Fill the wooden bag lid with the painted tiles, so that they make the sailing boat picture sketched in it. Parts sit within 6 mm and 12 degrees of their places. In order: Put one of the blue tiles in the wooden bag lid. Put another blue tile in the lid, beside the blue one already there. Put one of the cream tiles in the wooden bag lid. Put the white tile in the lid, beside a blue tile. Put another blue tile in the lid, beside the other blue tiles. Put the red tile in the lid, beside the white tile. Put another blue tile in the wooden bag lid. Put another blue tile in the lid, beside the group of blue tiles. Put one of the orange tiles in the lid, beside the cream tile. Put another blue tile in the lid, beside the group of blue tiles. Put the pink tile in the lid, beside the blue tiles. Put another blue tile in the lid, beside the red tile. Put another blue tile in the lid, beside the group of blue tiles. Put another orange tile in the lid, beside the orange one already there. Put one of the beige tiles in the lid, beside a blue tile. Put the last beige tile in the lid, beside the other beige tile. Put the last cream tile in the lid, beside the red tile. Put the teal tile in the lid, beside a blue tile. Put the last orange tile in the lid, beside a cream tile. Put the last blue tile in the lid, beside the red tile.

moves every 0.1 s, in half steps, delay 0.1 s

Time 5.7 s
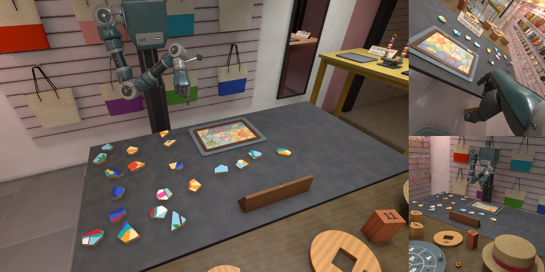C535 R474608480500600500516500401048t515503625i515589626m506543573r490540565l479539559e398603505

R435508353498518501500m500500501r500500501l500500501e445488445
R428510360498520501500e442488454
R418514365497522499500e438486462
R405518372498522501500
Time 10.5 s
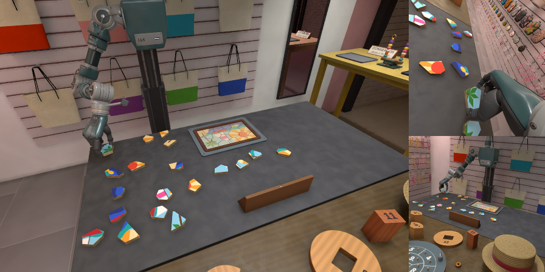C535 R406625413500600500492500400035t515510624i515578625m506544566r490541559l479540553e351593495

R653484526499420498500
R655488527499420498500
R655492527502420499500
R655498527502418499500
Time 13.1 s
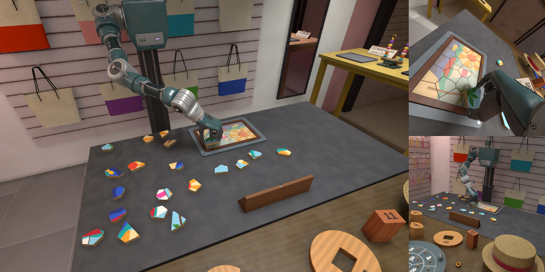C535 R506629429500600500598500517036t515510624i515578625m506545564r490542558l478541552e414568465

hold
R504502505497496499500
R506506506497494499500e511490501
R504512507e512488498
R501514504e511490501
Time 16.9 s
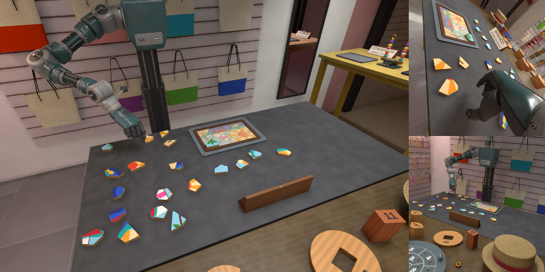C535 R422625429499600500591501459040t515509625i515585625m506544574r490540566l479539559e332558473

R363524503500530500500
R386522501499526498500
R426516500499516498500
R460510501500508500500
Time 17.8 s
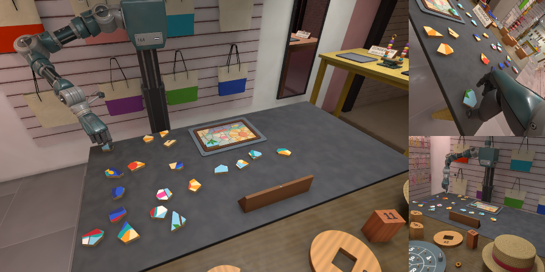C535 R392631429500600500580500440040t515509625i515585625m506544574r490540566l479539559e314547489

hold
hold
R503498503
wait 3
R505504502500502500500t500504500i500495500
R506510504
R506516506501502502500t500504500i500495500
R502520506t500503500i500495500
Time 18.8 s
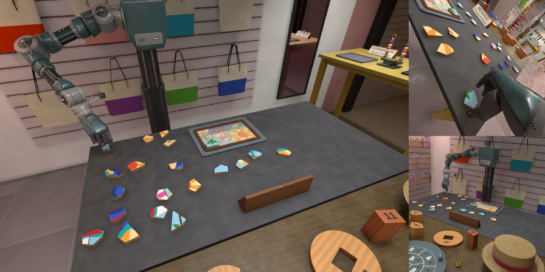C535 R393633429500600500579500439035t515512625i515580625m506544574r490540566l479539559e314548488

R501518504t500503500i500495500
R501512504t500503500i500495500
R503504503t500504500i500495500
Rt500504500i500495500
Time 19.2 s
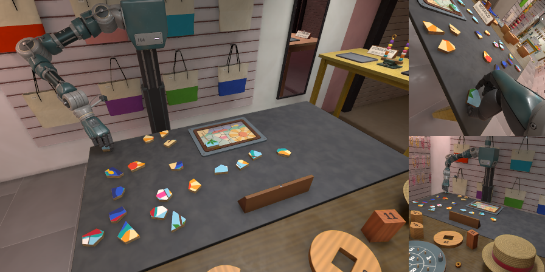C535 R393636429500600501579501439029t515515625i515575625m506544574r490540566l479539559e315550488

Rt500504500i500495500
Rt500505500i500495500
Rt500504499i500496499
Rt500507499i501493499m500500497r500500497l500501498
R501492502l501500497
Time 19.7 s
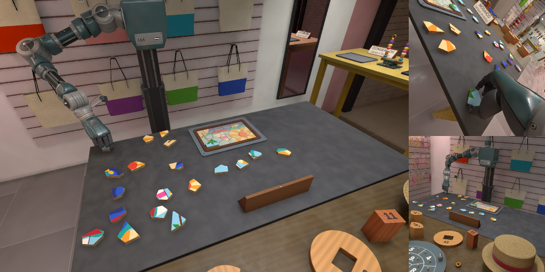C535 R393636429500600501579501439025t515518624i515572625m506544574r490540565l479539559e315550488

R501482502t500508499i501492499m500500497r500500497
R503466503m500500497r500500497l501501497
R506456506500496500500m500500497r500500497l500500498
R516460516500482500500t501508499m500500497l500500498
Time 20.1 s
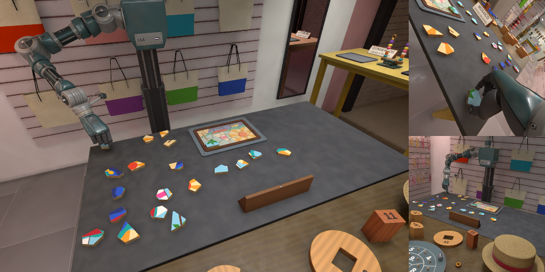C535 R393630429500600500580501439024t515518624i515571626m506544569r490540561l479540555e314547488

R527470524500466500500m500500497r500501497l500500498
R547476539500442500500
R564476550500422500500m500500497l500501498
R576478561500404500500
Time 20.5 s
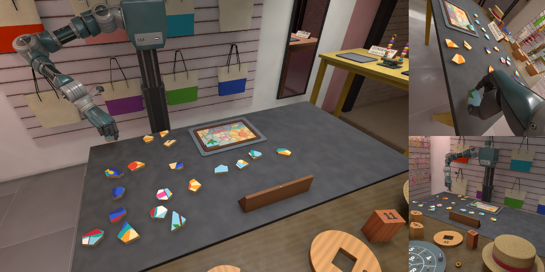C535 R401625436499600500596501473024t515518624i515571626m506544566r490541559l479540553e316547485

R585480568502392499500m500501498r499501499l500501499
R589484573502386499500
R591488572500384500500e590540429
R589496573500382500500e607536425
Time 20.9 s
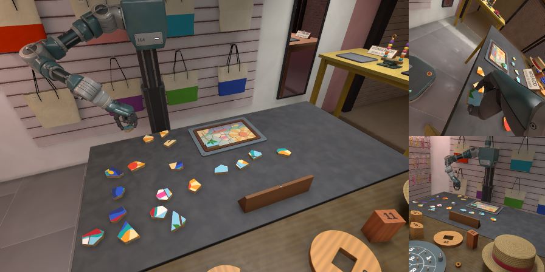C535 R419621450500600500587500550025t515518624i515571626m506545564r490542558l478541552e330555473

R589500573502382499500e626534425
R589508575503382501500e640534435
R589512573500384500500e653528445
R580514566500396500500e645520461
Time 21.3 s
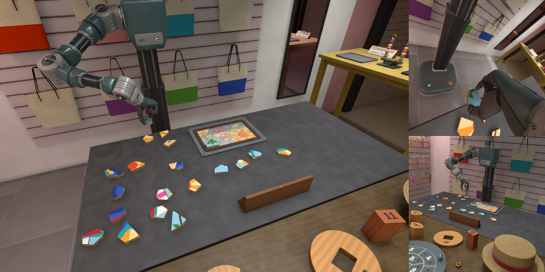C535 R437622465500600500520500598025t515518624i515571626m506545564r490542558l478541552e358562459

R568516557500412500500e629514477
R545512539500438500500
R525508523500466500500
R507504508500488500500
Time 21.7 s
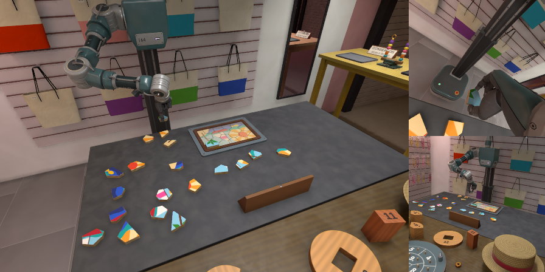C535 R447625473500600500475500597025t515518624i515571626m506545564r490542558l478541552e376563456

R501502504
hold
hold
hold
B504499505
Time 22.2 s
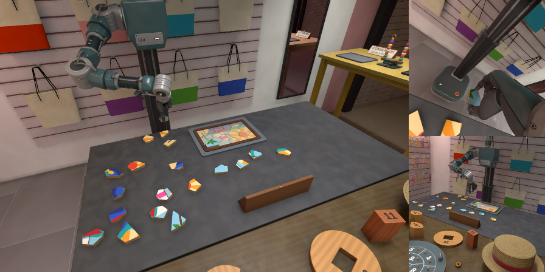C535 R447625473500600500472500596025t515518624i515571626m506545564r490542558l478541552e378564456

B511497514
R503500501 B520495526
B528494536
B536493546
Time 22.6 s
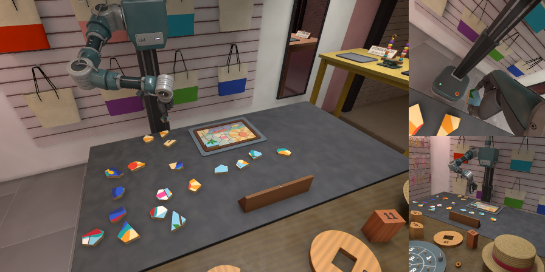C535 R451625470500600500468500595025t515518624i515571626m506545564r490542558l478541552e386564447

B543492554
B548491561
B551490565
B553490568
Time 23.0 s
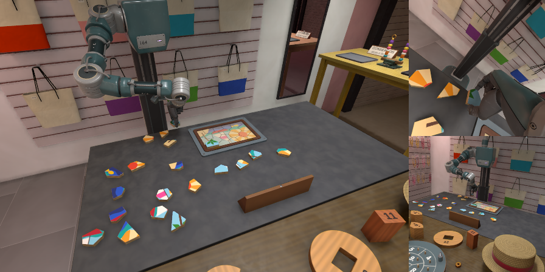C535 R468625457500600500453500588025t515518624i515571626m506545564r490542558l478541552e407564423

R499498504498498501500 B554490569
B553491568
B551491565
B547491560
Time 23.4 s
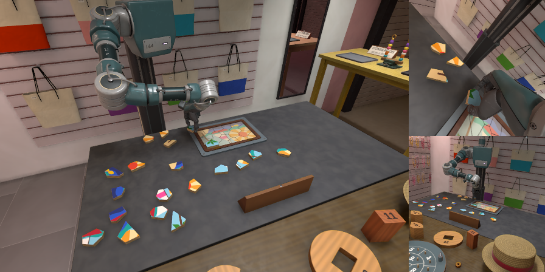C535 R487625448500600500438500578025t515518624i515571626m506545564r490542558l478541552e430564406

B542492554
B535493546
B528494537
B520495526
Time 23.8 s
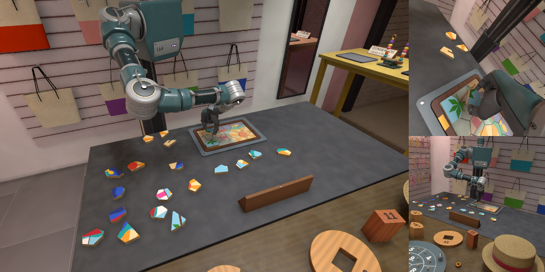C535 R506625442500600500426500567025t515518624i515571626m506545564r490542558l478541552e456564392

B512497515
R499500503
hold
hold
